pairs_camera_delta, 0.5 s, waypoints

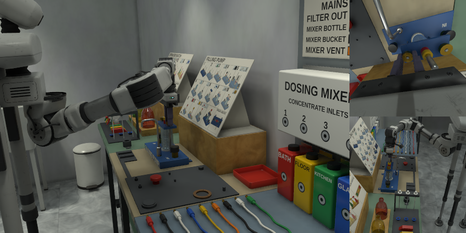R -23 20 1362, 5 97 23, -31 -20 93, 25. Base. Camera 485, -5 -97 -23

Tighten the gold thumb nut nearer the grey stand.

position x=-1 y=-22 z=-6 rotation rx=-0.5 ry=-7.5 rz=-1.9 grip=+11 | base forward=+0 left=+0 turn_left=+0.0
